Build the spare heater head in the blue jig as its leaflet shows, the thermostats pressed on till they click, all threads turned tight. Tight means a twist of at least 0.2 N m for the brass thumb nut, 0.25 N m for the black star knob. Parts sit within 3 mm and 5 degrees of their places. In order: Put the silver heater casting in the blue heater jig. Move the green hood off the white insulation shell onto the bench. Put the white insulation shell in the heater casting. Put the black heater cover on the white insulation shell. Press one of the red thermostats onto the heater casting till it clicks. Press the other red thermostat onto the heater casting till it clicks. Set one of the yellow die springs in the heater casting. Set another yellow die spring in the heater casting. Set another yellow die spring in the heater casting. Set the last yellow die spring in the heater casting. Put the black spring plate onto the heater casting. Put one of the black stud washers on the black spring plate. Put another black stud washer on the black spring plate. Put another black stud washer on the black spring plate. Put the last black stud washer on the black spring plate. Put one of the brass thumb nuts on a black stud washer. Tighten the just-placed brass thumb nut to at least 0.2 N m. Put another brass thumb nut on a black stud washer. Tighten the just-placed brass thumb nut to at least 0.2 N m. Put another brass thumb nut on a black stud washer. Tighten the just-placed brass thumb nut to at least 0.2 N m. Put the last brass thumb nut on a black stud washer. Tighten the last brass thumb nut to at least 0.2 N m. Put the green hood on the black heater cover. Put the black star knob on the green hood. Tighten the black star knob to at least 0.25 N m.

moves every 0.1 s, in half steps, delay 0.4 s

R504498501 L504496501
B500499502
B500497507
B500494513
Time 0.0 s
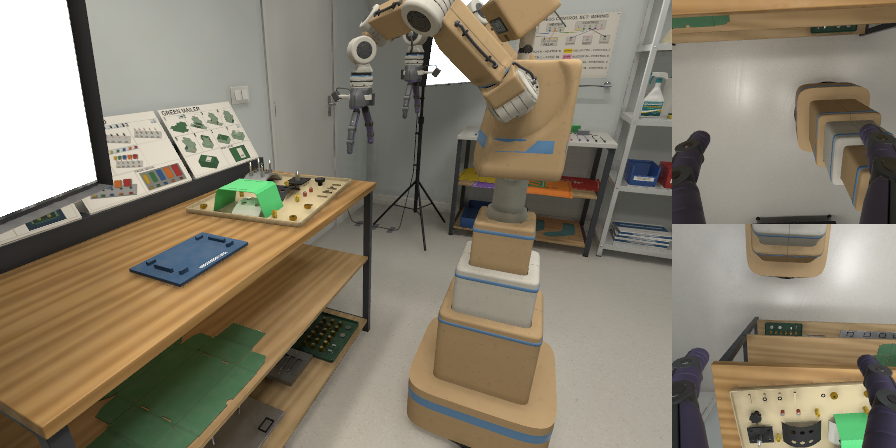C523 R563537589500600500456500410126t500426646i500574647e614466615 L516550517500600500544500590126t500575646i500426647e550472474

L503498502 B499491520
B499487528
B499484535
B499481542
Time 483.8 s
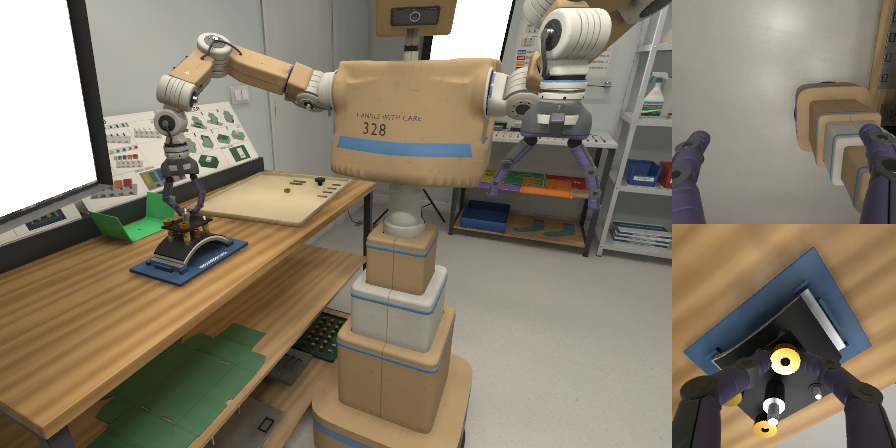C523 R397590496501600500599499514020t500483646i500519647e415493541 L583551399500600500410500543126t500575646i500426647e626471432

R504498501500526500500t500502499i500497499
R504498501500440500500t500499500i500502500
R504498501500394500500t500498500i500504500
R504498501500384500500t500498500
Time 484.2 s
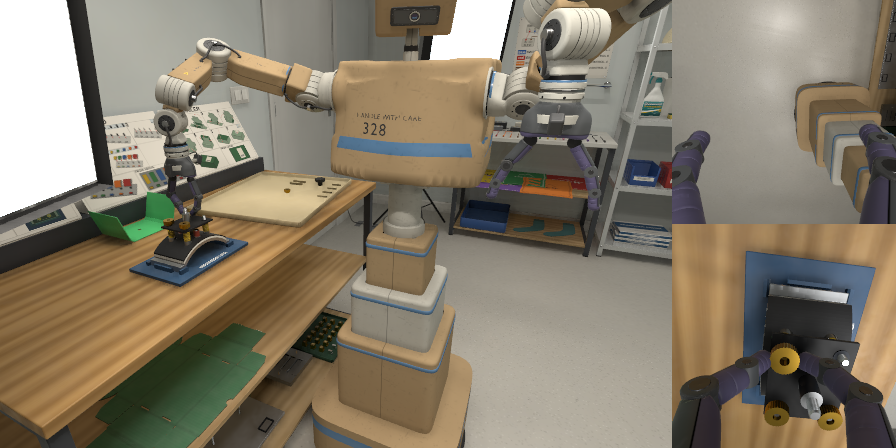C523 R397590496501600500579499439020t500481646i500518646e414496543 L583551399500600500410500543126t500575646i500426647e626471432

R503496502499382502500
R503496502499380502500
R502496501499382502500t500499500e507486488
R502496501500386500500
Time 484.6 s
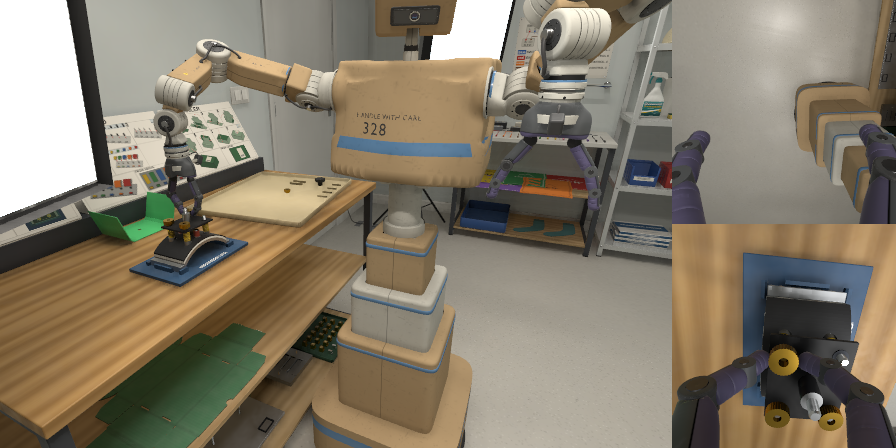C523 R397590496501600500600499492026t500479646i500521647e415494541 L583551399500600500410500543126t500575646i500426647e626471432

R503496502500384500500t500499500
R502496501499398502500t500504500i500495500
R502496501499476502500t500504499i500494499
R503496502500560500500t500504500i500496500
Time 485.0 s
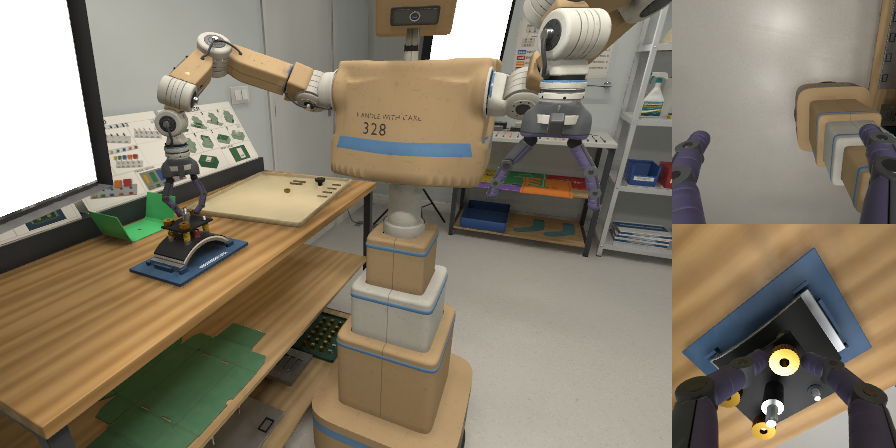C523 R397590496501600501573499569028t500478646i500522647e416491540 L583551399500600500410500543126t500575646i500426647e626471432

R502498501500608500500t500503499i500494498e491522506
R502498501500614500500t500508497i500487495
R502498501500616500500t500512495i500481492
R502496501500616500500
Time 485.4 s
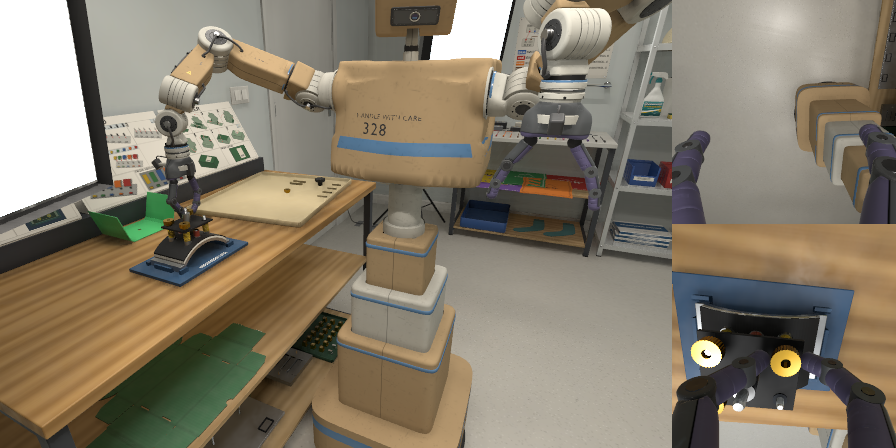C523 R397590496500600500557500582023t500481646i500520647e417490539 L583551399500600500410500543126t500575646i500426647e626471432

R503496502500618500500t500513495i500482493
R503496502500616500500
R504496501500616500500
R504496501500602500500t500510497i500487496
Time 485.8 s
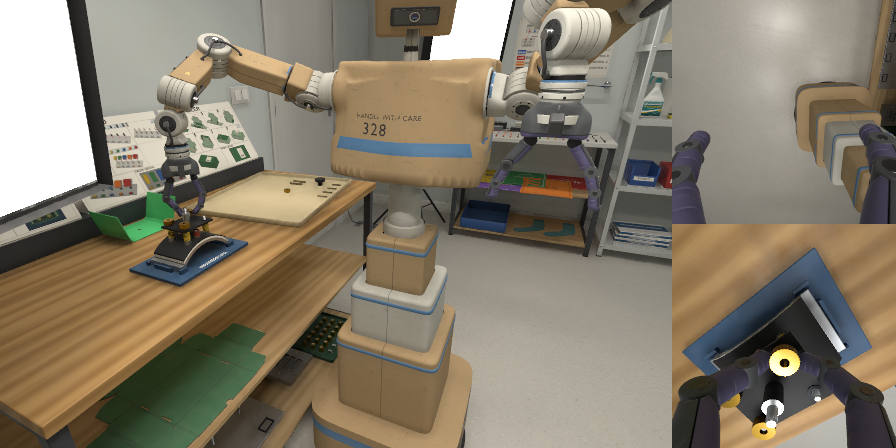C523 R397590496501600500597499524020t500482645i500518646e415494541 L583551399500600500410500543126t500575646i500426647e626471432

R504496501500524500500t500503499i500495499e498508496
R504496501500440500500t500499500i500501500
R504496501500394500500t500498500i500503500
R504496501500384500500
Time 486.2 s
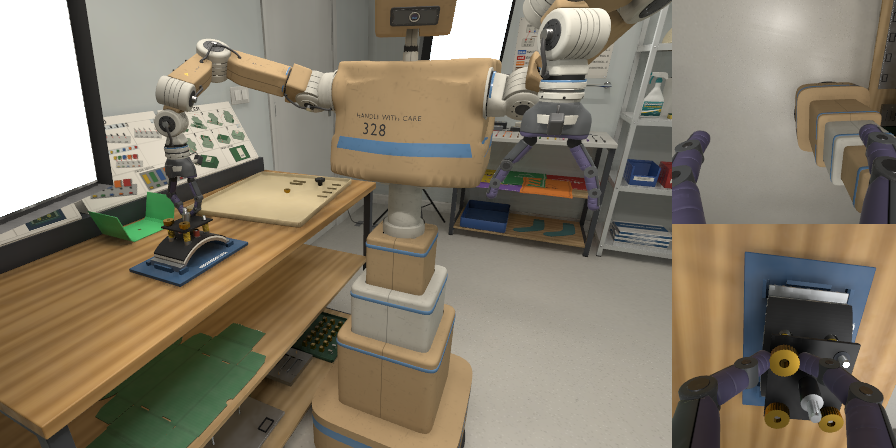C523 R397590496500600500583500445019t500482646i500518646e414496543 L583551399500600500410500543126t500575646i500426647e626471432

R502496501500382500500
R502496501500382500500
R502496501500384500500e505488486
R503496502500384500500
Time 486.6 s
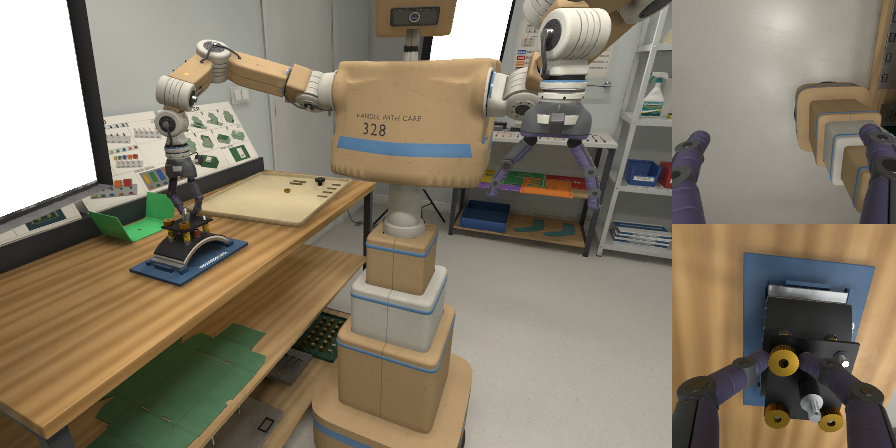C523 R397590496501600500598499482024t500479646i500520646e415494542 L583551399500600500410500543126t500575646i500426647e626471432

R503496502499384502500t500499500
R502496501499398502500t500503500i500496500
R502496501500476500500t500504499i500496499
R502498501500560500500t500508498i500489497
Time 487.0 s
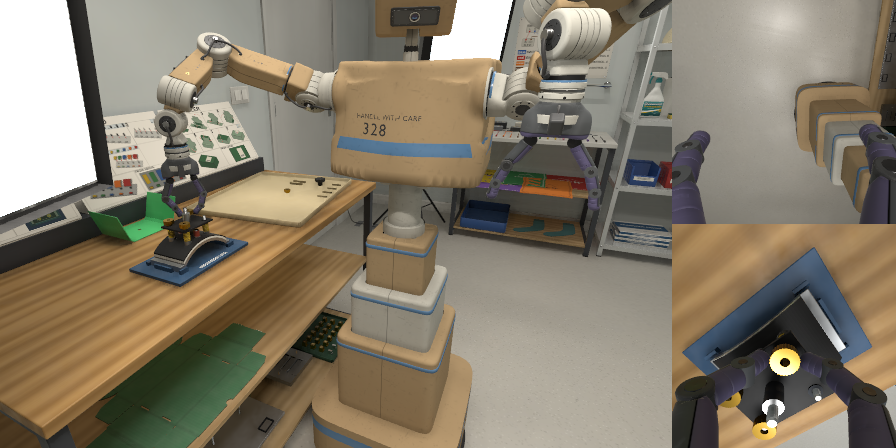C523 R397590496501600501573499568025t500479646i500521646e416491540 L583551399500600500410500543126t500575646i500426647e626471432

R502498501500606500500t500511495i500483493
R502498501500616500500t500511496i500482493
R503496502500616500500t500512496i500481493
R503496502502616501500
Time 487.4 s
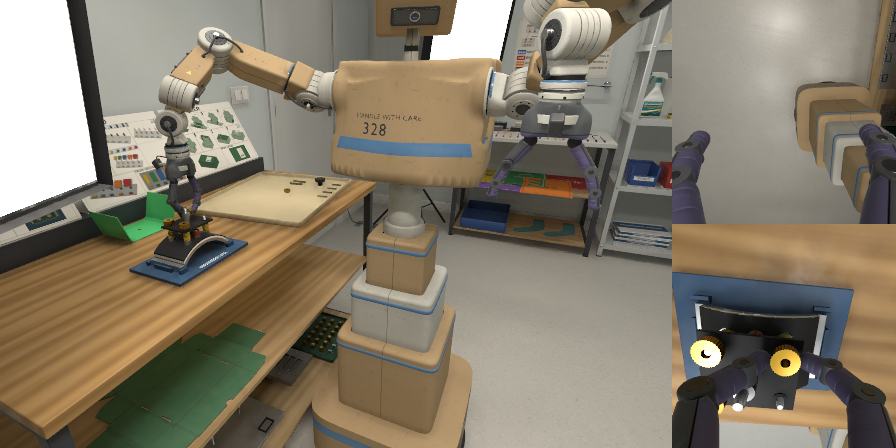C523 R397590496500600501549499587022t500481646i500520646e417490539 L583551399500600500410500543126t500575646i500426647e626471432

R503496502502616501500i500482494
R503496502500616500500i500483494e492522504
R503498502498616499500
R503498502500608500500
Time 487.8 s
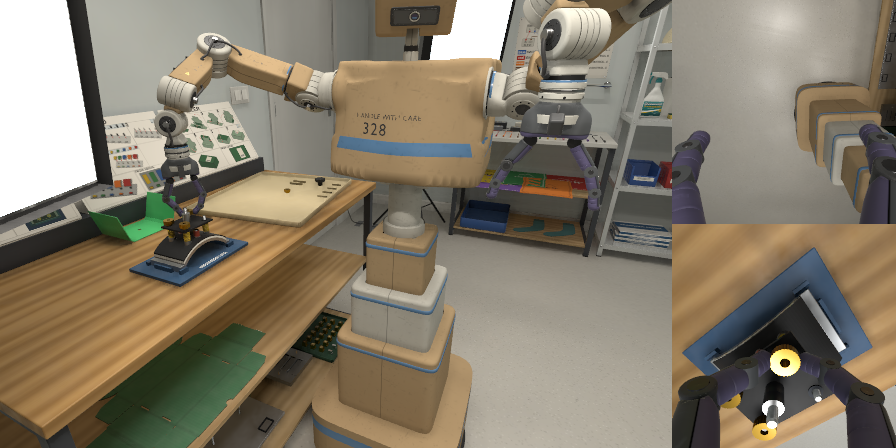C523 R397590496501600500597499524020t500482645i500518646e415493541 L583551399500600500410500543126t500575646i500426647e626471432

R504498501500572500500
R504496501500528500500
hold
hold
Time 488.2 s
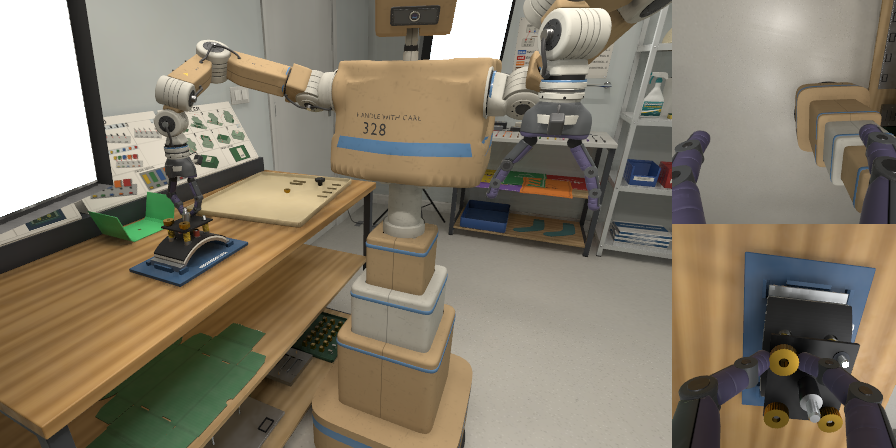C523 R397590496501600500583499445019t500482646i500518646e414497543 L583551399500600500410500543126t500575646i500426647e626471432

R504496501500452500500t500509497i500488496
R504496501500406500500t500503499i500496499
R504496501500382500500t500499500i500501500
R504496501500382500500t500497500i500503500
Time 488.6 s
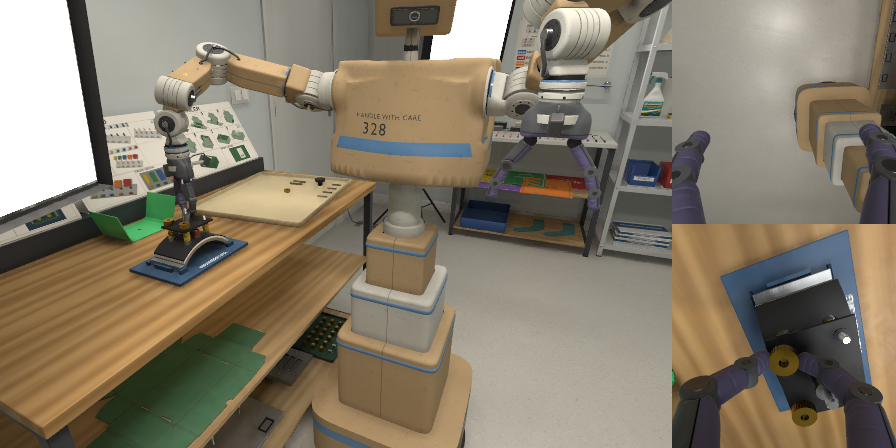C523 R397590496501600500569500428019t500481646i500518646e414497543 L583551399500600500410500543126t500575646i500426647e626471432

R502496501499384502500e504490491
R502496501499382502500
R503496502500384500500
R503496502500384500500t500499500i500501500
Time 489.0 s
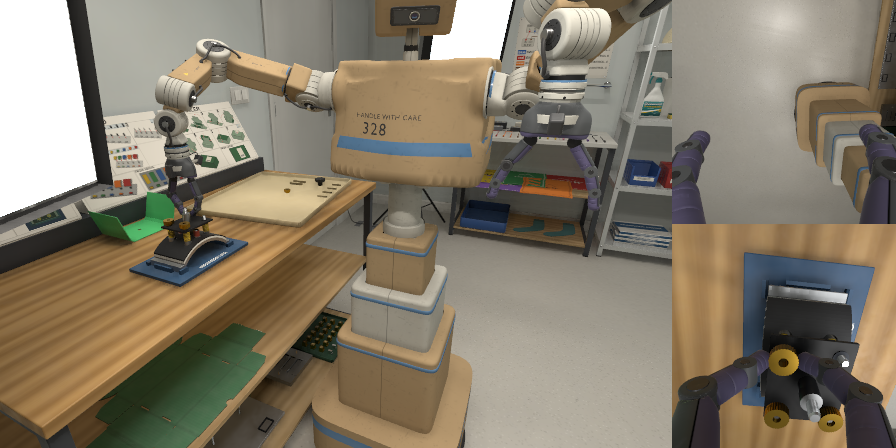C523 R397590496501600501600499493024t500479646i500520646e415494541 L583551399500600500410500543126t500575646i500426647e626471432

R503496502500384500500
R502496501500396500500t500504500i500496500
R502496501500476500500t500504499i500495499
R502496501499560502500t500508498i500489497
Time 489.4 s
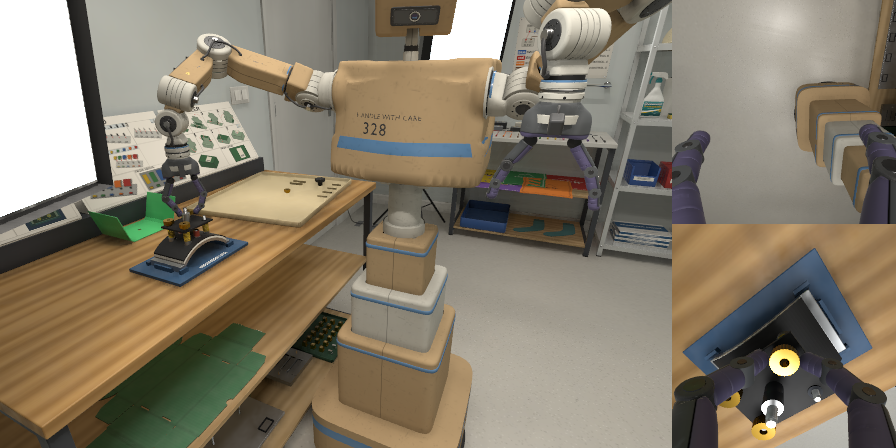C523 R397590496500600500573500569026t500478646i500521646e416491540 L583551399500600500410500543126t500575646i500426647e626471432

R502498501499606502500t500511495i500483493
R500498503500618500500t500511496i500482493e490524507
R502496504500618500500t500512496i500481493
R503496502500618500500i500482494
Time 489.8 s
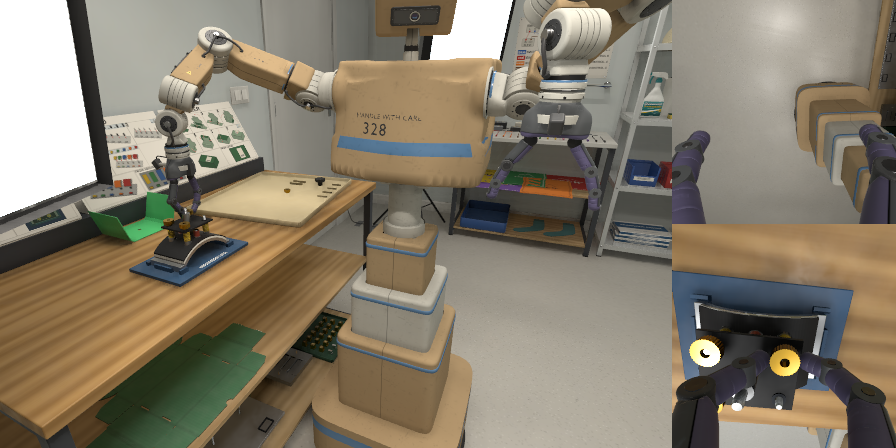C523 R397590496500600500555500583022t500481646i500520646e417490540 L583551399500600500410500543126t500575646i500426647e626471432

R503496502500618500500
R503498502500616500500i500483494
R503498502500614500500
R503496502500602500500t500510496i500487495
